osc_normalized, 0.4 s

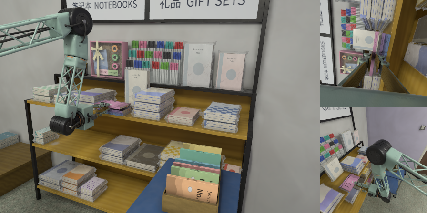R 653 583 230, 65 76 2, 1 2 -100, 12. Base. Camera 542 -752 590, 31 91 -26, 95 -31 4

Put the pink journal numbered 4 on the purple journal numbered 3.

[0.010, 0.003, 0.000, 0.001, -0.012, -0.001, 1.00, 0.000, 0.000, 0.000]
